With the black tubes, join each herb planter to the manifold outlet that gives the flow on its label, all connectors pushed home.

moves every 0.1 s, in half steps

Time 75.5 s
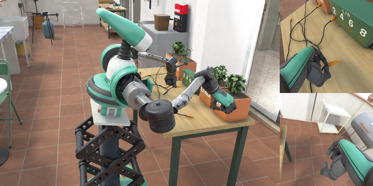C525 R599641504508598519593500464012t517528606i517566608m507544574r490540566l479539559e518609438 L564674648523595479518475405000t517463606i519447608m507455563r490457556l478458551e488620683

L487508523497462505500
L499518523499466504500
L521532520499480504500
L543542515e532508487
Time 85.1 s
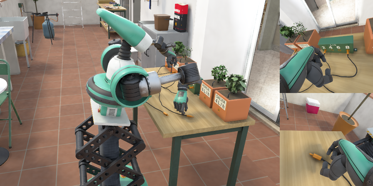C525 R571684577519598491458500409012t517528606i517566608m507544574r490540566l479539559e560605532 L560641665515598487434500425012t518472607i517434608m507457575r490460566l479461559e460611687

R508510497500492500500
R508510497500492500500
R505510496500492500500
R503510497
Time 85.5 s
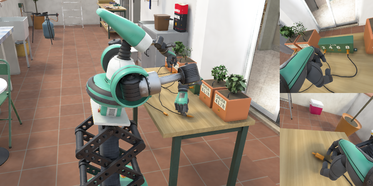C525 R572686577519598492463500407012t517528606i517566608m507544574r490540566l479539559e560605532 L560641665515598487434500425012t518472607i517434608m507457575r490460566l479461559e460611687

R501512497
R500512500
R500512500e503516495
R500512500
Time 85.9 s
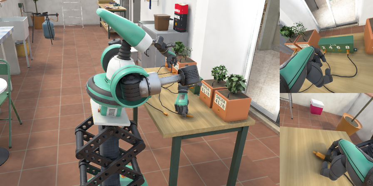C525 R572688577519598492463500407012t517528606i517566608m507544574r490540566l479539559e561607532 L560641665515598487434500425012t518472607i517434608m507457575r490460566l479461559e460611687

R500514500
R500512500
R500512500
R500512500
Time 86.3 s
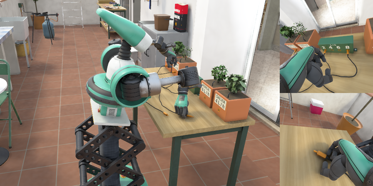C525 R573691577519598492463500407012t517528606i517566608m507544574r490540566l479539559e561609532 L560641665515598487434500425012t518472607i517434608m507457575r490460566l479461559e460611687

R500500500
R499500498
hold
hold
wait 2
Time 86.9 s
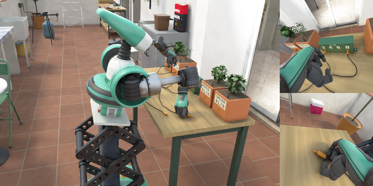C525 R572690577519598492463500407012t517528606i517566608m507544574r490540566l479539559e561609532 L560641665515598487434500425012t518472607i517434608m507457575r490460566l479461559e460611687

R500504500t500501500i500498500
Rt500505500i501495500
hold
Ri501495500
Ri500495500
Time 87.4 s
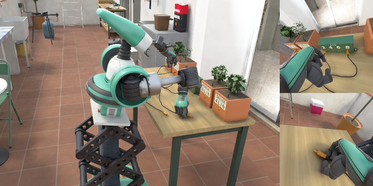C525 R573690577519598492463500407005t518532606i518561608m507544574r490540566l479539559e561609532 L560641665515598487434500425012t518472607i517434608m507457575r490460566l479461559e460611687

Ri500495500
Rt500502500i501495500
Rt500503500i501495500
Rt500504500i501495500
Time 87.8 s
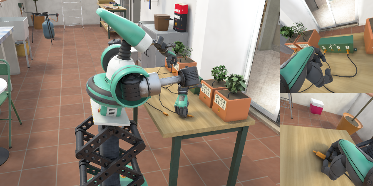C525 R572691577519598492463500407000t518534606i519555608m507544574r490540566l479539559e561609532 L560641665515598487434500425012t518472607i517434608m507457575r490460566l479461559e460611687

R500504500t500500501i499500500
Rt501508496i501492495m500500499r500500499l500500499
Rt502517490i503484489m500500497r500500497l500500497
Rt503522485i505479484
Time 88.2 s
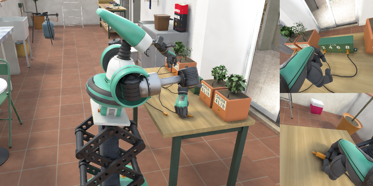C525 R573691577519598492463500407000t518536605i519553607m507544572r490540565l479539558e561609532 L560641665515598487434500425012t518472607i517434608m507457575r490460566l479461559e460611687

Rt503520488i505481487m500500497r500500497l501501497
Rt502515491i503485490m500500497r500500497l501501498
Rt501511495i502489494m500500497r500500497l501501498
Rm500500497r500500497l500500498
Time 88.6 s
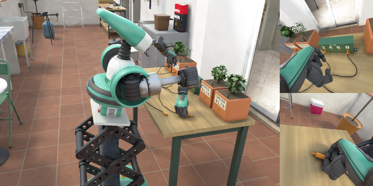C525 R572691577519598492463500407000t517537605i519553607m507544568r490540561l479540555e561609532 L560641665515598487434500425012t518472607i517434608m507457575r490460566l479461559e460611687

R499500498m500500497r500500497l500500498
R499482498t502514493i502486492m500500497l500500498
R501462497502496499500t502513493i502487492m500500497r500501498l500501498
R508440493502488499500t502511495i502489493m500500497r500501498
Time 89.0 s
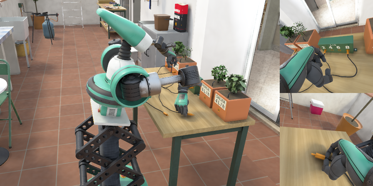C525 R573687577519598493464500407000t517537606i519553608m507544565r490540558l479541552e561607531 L561641665515598487434500425012t518472607i517434608m507457575r490460566l479461559e460611687

R512432485500480500500m500501498l500501499
R520448477499472503500r499501499l500501499
R527472472499466503500
R530486469501464502500
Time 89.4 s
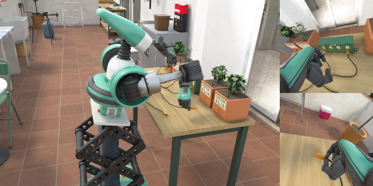C525 R576676572520598496482500402000t517536606i519553608m507545563r490541556l478542551e562599524 L560641665515598487434500425012t518472607i517434608m507457575r490460566l479461559e460611687

R530492471500464500500r500502499
R534506476500468500500
R541520482500474500500
R547532495500484500500
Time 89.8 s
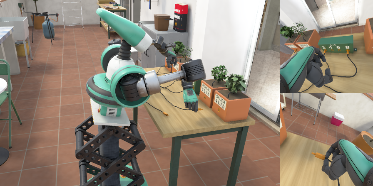C525 R584676567520598501506500400000t517536606i519553608m507545563r490543556l478542551e563596518 L560641665515598487434500425012t518472607i517434608m507457575r490460566l479461559e460611687

R549534507
R546524512t502514493i503487492
R537510511t502516491i503485490
R523500505t503518489i504483488
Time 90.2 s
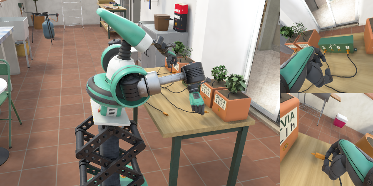C525 R594681569519598502508500400000t517537606i519552608m507545563r490543556l478542551e563600521 L560641665515598487434500425012t518472607i517434608m507457575r490460566l479461559e460611687

R507500502t503517490
Rt502513493i503487492m500501499r500501499
Rt501511494i502489493
R503502501
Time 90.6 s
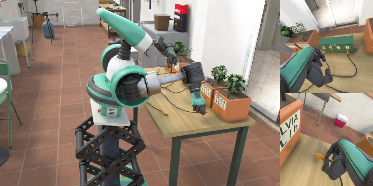C525 R595681570520598502508500400000t517537606i519552608m507546562r490544555l478542551e563600521 L560641665515598487434500425012t518472607i517434608m507457575r490460566l479461559e460611687

R515500506500498500500
R528500510500496500500
R542502512500494500500
R549502513500494500500
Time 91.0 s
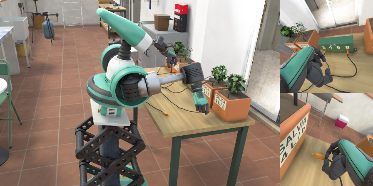C525 R600681571519598502511500401000t517536606i520552608m507546562r490544555l478542551e563602523 L560641665515598487434500425012t518472607i517434608m507457575r490460566l479461559e460611687

R545502515t502513494i502488492m500499501r500500501
R537502511t502515492i502486490
R528502508t502517490i503484488
R520500504t503519488i504482486
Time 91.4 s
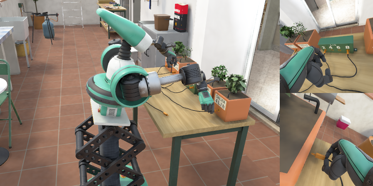C525 R608681574519598502512500401000t517537606i519552608m507545563r490544556l478542551e562604527 L560641665515598487434500425012t518472607i517434608m507457575r490460566l479461559e460611687

R514500504t502515492i503485490m500501499r499500499
R509502503t502511494i502489493
R507502502
hold
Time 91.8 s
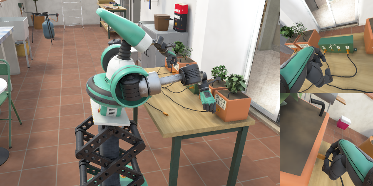C525 R610681574519598502512500401000t517537606i519553608m507546562r489543555l478542551e562605529 L560641665515598487434500425012t518472607i517434608m507457575r490460566l479461559e460611687

R502500499t502514493i502487491m500499501
Rt503516491i503485489
Rt503519488i504482486
R504500501t503521487i504480485
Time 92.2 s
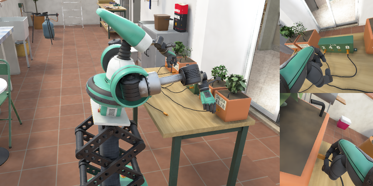C525 R610681574519598502512500401000t517537606i519552608m507545563r489543555l478542551e562605529 L560641665515598487434500425012t518472607i517434608m507457575r490460566l479461559e460611687

R509500501t504523485i505479483
R511500503
R511502503
R511502503
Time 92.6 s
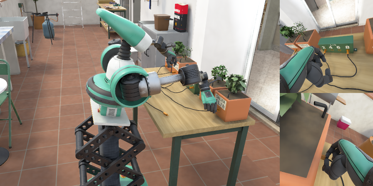C525 R612681575519598502512500401000t516538605i519553608m507545563r489543555l478542551e561606529 L560641664515598487434500425012t518472607i517434608m507457575r490460566l479461559e460611687

R513500502
R513500502
R515502501
R513502502
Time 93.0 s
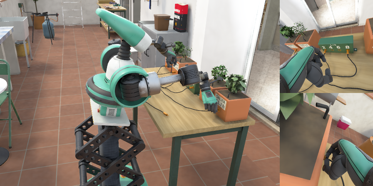C525 R613681575519598502512500401000t516538605i519553608m507545563r489543555l478542551e561606530 L560641664515598487434500425012t518472607i517434608m507457575r490460566l479461559e460611687

hold
hold
hold
R511500503
R514500504
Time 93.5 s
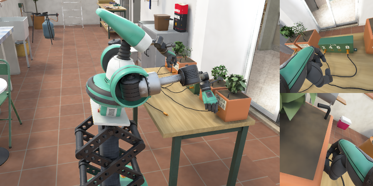C525 R613681575519598502512500401000t515538605i519553608m507545563r489543555l478542551e561607530 L560641664515598487434500425012t518472607i517434608m507457575r490460566l479461559e460611687

hold
R511500503
R507500502
R501500502
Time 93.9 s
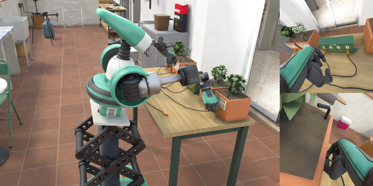C525 R613681575520598502512500401000t515538605i519553608m507545563r489543555l478542551e561607531 L560641664515598487434500425012t518472607i517434608m507457575r490460566l479461559e460611687

R496500501
R494500502
hold
hold
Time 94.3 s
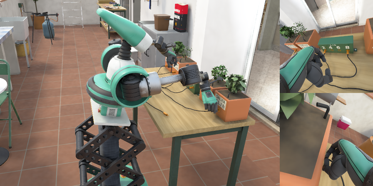C525 R613681575520598502512500401000t516538605i519553608m507545563r489543555l478542551e561606530 L561641665515598487434500425012t518472607i517434608m507457575r490460566l479461559e460611687

R496500501500498500500
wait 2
Rr500500501
Rt503515491i503486489m500500503l500499501
Rt501501498i500501497m499499506r501498506l501498505
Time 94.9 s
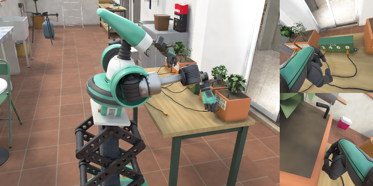C525 R612681575520598502513500401000t517538605i519553608m507545563r490543556l478542551e561606530 L561641665515598487434500425012t518472607i517434608m507457575r490460566l479461559e460611687

Rt501492502i499512499m499499510r500498506l501499505
Rt500490501i498513500l501498507
Rt500489502i498512501m500500505
R500500500t500495500i499504500m500500502r500500502
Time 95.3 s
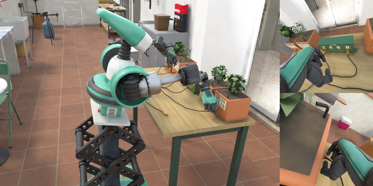C525 R612681575520598502513500401011t517528607i517566608m506544573r490541562l479539558e561606530 L560641665515598487434500425012t518472607i517434608m507457575r490460566l479461559e460611687

Rt500499500r500500502
Ri500499500r500500502
Rt500501500r500500502
R497498499
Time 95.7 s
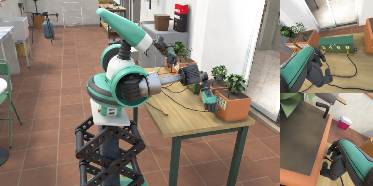C525 R612681575520598502513500401012t518527607i517567608m506543574r490541565l479539559e561606530 L560641665515598487434500425012t518472607i517434608m507457575r490460566l479461559e460611687

R496484499r500499501
R489466499r500499501
R473452494
R456444489
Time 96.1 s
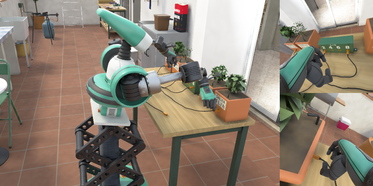C525 R608673574520598503513500401012t518528607i517567608m506543574r490540566l479539559e561601527 L560641665515598487434500425012t518472607i517434608m507457575r490460566l479461559e460611687

R440448484e499448465
R428456480e497450465
R428462480
R437468483
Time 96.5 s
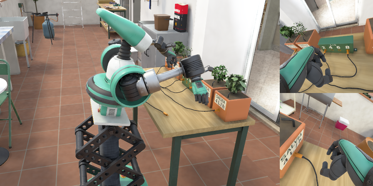C525 R594664571520598503513500401012t518528607i517567608m506543574r490540566l479539559e561591519 L560641665515598487434500425012t518472607i517434608m507457575r490460566l479461559e460611687

R463482489
R486496496
R498502501
hold
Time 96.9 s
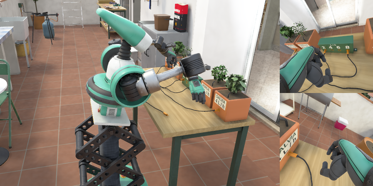C525 R591662570520598503513500401012t518528607i517567608m506543574r490540566l479539559e561589517 L560641665515598487434500425012t518472607i517434608m507457575r490460566l479461559e460611687

hold
B500506500
B501516500
B502529501
